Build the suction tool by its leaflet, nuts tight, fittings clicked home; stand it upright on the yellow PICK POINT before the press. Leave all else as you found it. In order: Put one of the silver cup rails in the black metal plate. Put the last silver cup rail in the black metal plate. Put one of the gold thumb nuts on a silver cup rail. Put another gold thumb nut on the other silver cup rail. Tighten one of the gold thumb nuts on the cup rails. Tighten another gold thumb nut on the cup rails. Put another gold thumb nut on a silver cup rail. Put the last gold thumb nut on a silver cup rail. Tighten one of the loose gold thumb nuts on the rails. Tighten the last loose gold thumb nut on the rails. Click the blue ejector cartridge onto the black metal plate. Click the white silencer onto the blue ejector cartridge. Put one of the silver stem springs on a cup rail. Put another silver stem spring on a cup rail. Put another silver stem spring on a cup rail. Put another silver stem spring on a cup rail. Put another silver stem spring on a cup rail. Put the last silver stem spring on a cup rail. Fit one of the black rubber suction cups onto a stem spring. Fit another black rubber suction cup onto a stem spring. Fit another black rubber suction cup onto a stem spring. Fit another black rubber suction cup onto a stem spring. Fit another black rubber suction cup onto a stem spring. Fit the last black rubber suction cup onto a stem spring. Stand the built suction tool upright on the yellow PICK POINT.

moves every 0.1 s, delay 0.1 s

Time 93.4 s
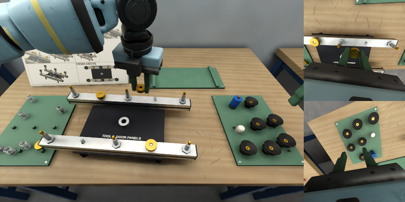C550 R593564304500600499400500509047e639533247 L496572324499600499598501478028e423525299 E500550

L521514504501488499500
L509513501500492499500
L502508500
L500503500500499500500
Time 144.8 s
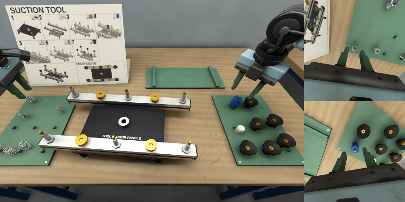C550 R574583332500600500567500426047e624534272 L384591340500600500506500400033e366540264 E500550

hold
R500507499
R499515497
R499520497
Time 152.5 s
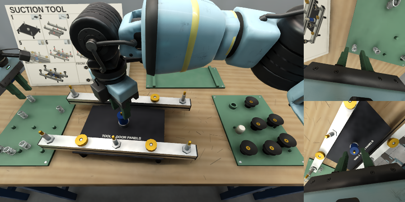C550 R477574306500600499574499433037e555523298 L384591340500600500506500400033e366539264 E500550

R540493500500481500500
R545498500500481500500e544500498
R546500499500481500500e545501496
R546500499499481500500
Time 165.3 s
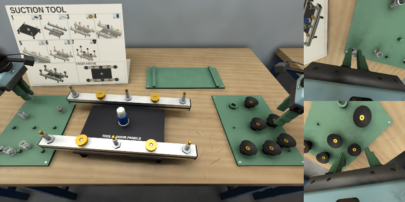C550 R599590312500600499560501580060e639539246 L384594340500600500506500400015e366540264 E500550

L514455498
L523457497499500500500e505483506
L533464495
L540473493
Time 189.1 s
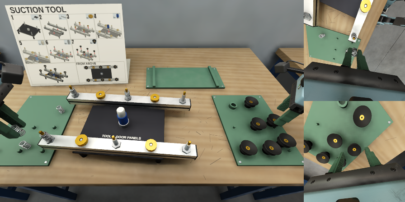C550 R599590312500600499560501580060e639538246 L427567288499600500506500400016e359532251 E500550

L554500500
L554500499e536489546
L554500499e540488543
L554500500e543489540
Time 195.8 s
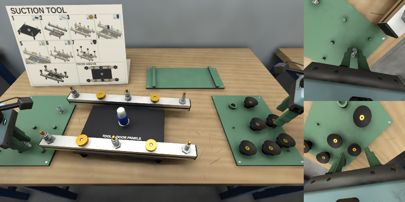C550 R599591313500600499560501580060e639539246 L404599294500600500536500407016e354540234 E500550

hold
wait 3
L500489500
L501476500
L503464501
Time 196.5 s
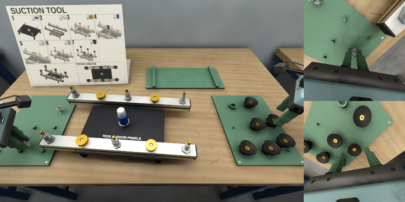C550 R599591313500600499560501580060e639539246 L404596294500600500536500407015e354540234 E500550

L507458502e502491511
L516455504e505489521
L525457507e509489531
L535466509e514489540
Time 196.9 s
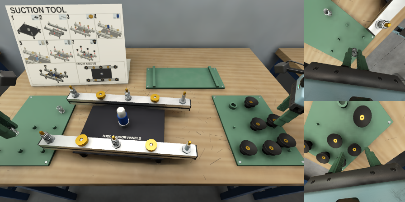C550 R599590312500600499560501580060e639538246 L409577295500600501536500407015e355536238 E500550

L543475511
L548485513
L550492514
L551497513
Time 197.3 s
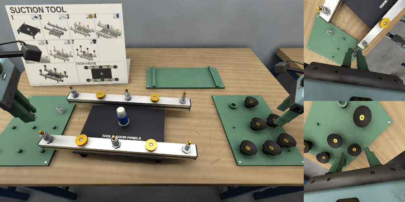C550 R599590312500600499560501580060e639539246 L428567299500600500536500407015e362532257 E500550

L551500513e533492542
L551501513
L551500513
L551500514
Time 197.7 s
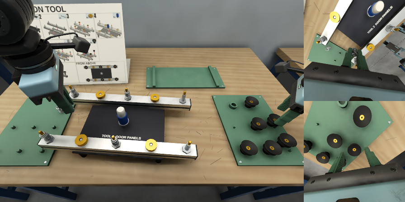C550 R599590312500600499560501580060e639539246 L453566305500600500536500407015e381528280 E500550

L551500514
L551500513e545493527
L551500513e545493523
L551499513e547493520
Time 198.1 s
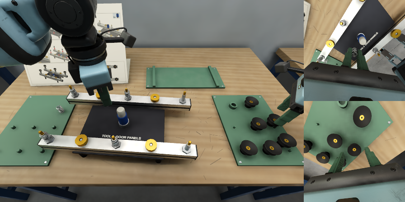C550 R599590312500600499560501580060e639539246 L472567310500600500536500407015e396527290 E500550

L551500513
L551500514
L551499514
L551500514
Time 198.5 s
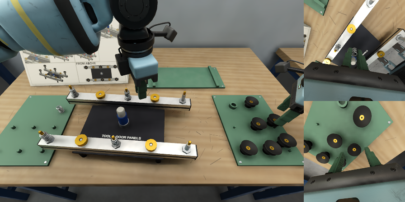C550 R599590312500600499560501580060e639539246 L495566316500600500536500407015e417525297 E500550

L550500513
L548500513e551496500
L543500512e547496497
L533499510e538497496
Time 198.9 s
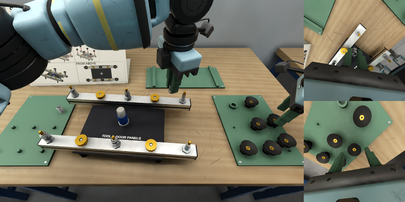C550 R599590312500600499560501580060e639539246 L516567321500600499536499407015e440524299 E500550

L522500507e524499496
L511500504
hold
hold
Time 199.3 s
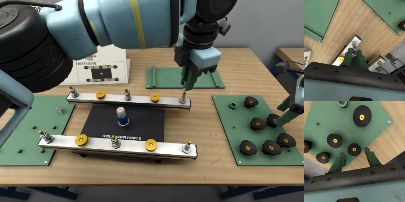C550 R599590312500600499560501580060e639539246 L525567323500600500536500407015e452524297 E500550

hold
L500506500
L500513500
L500516500
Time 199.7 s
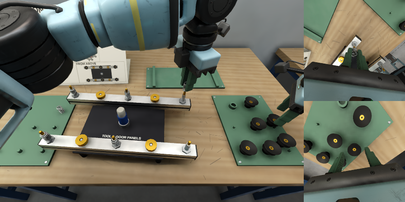C550 R599590312500600499560501580060e639539246 L525569323500600500536500407015e452524298 E500550

L500515500
L500509500
L500503500
hold
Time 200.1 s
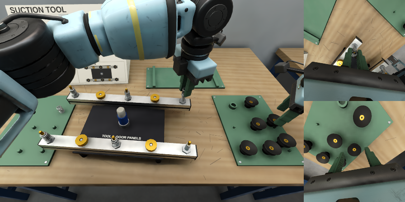C550 R599590312500600499560501580060e639539246 L525574323500600500536500407015e451528298 E500550

hold
L500506500
L500512500
L500514500
L500512500500500500515
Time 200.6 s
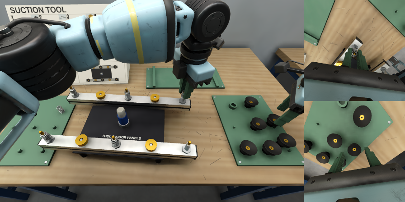C550 R599590312500600499560501580060e639539246 L525577323500600500536500407015e451529298 E500550

L500507500
hold
hold
L500498500500500500503
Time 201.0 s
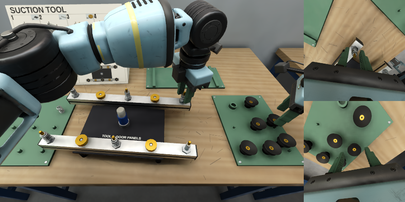C550 R599590312500600499560501580060e639539246 L525579323500600500536500407030e451531298 E500550

L500489500
L499478500e502485499
L494466500e497478498
L487460500
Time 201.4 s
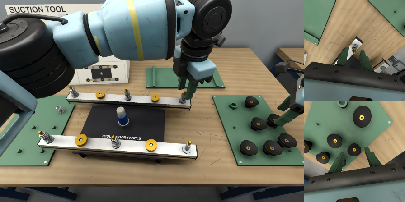C550 R599590312500600499560501580060e639539246 L523571323500600500536500407033e450525298 E500550

L471469500
L455485501
L448493502
L447498501e449500499
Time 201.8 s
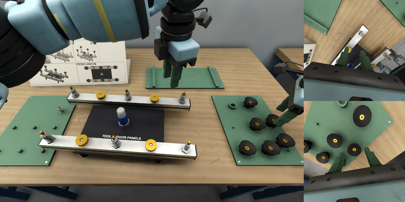C550 R599591313500600499560501580060e639539246 L510562324500600500536500407033e440523299 E500550

L447501500499500501500e450501496
L446500500e452502493
L446500501e453503489
L447500501
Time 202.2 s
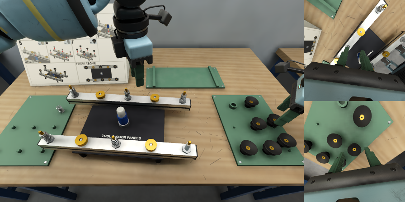C550 R599590312500600499560501580060e639539246 L484561324500600500536500407033e413523296 E500550

L447501501
L447500501
L446500501
L447500501
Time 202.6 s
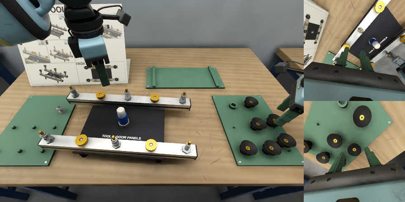C550 R599590312500600499560501580060e639539246 L463562325500600500536500407033e399525291 E500550

L447500501e463503476
L446500501e465501474
L447500501
L448500501
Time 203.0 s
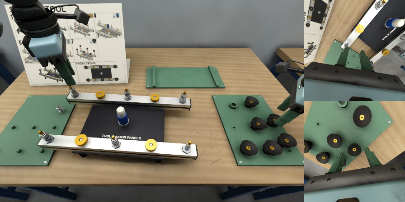C550 R599589312500600499560501580060e639539246 L437561326500600500536500407033e379527278 E500550

L449507501
L453515501
L468531501e483511481
L485544501
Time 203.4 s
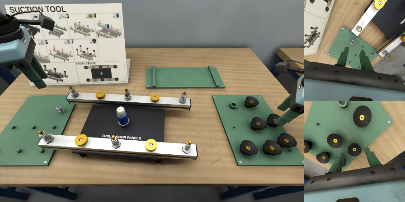C550 R599590312500600499560501580060e639539246 L419566326500600500536500407033e371530270 E500550

L495549500
L499547500
L500536500
L500524500
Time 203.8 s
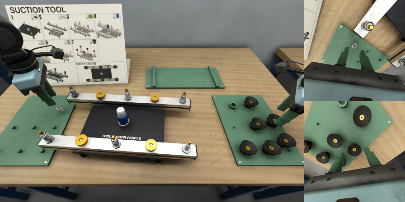C550 R599590312500600499560501580060e639539246 L417588327500600499536500407033e368539267 E500550

L500512500
hold
hold
hold
L500507500
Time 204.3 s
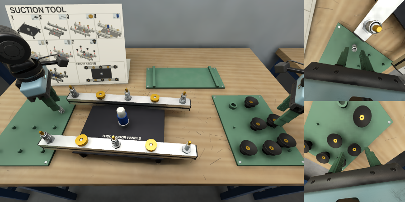C550 R599590312500600499560501580060e639539246 L417591327500600500536500407033e368540266 E500550

L500515500
L500517500
L500514500
L500508500
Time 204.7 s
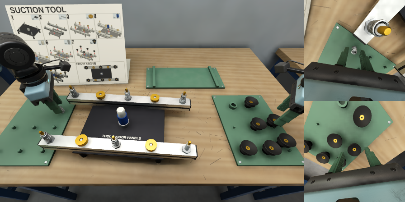C550 R599590312500600499560501580060e639539246 L417596327500600500536500407033e368542266 E500550

hold
hold
L500500500500500500467
hold
hold
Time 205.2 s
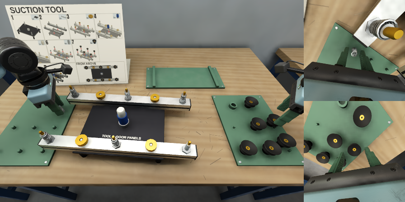C550 R599590312500600499560501580060e639539246 L417598327500600500536500407033e368543266 E500550

hold
hold
hold
L500489500
L500477500e500489501
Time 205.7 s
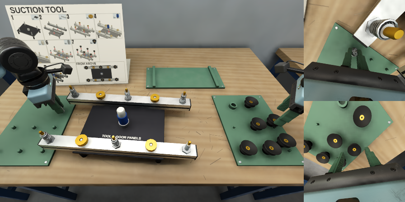C550 R599590312500600499560501580060e639539246 L417598327500600500536500407015e368543266 E500550

L503464499e500484501
L507457497e502483503
L515455494
L524457490
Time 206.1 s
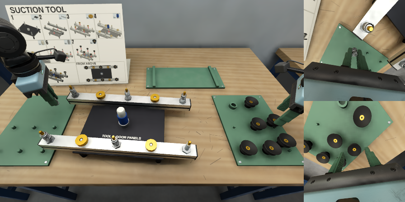C550 R599590312500600499560501580060e639539246 L418584326500600500536500407015e368537267 E500550

L534465487
L541475484
L546485482e517490518
L548492481e519491519
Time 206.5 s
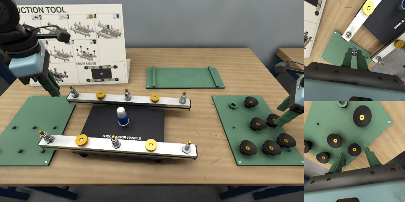C550 R599590312500600499560501580060e639539246 L432569320499600500536500407015e373532273 E500550

L548497480e522492520
L549500480
L549500481
L549501480
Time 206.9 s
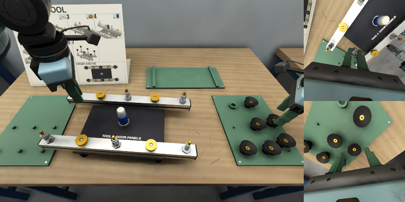C550 R599590313500600499560501580060e639539246 L453567312499600500536500407015e383528282 E500550

L549499480
L549499480e537492520
L549500481e539491518
L549500481
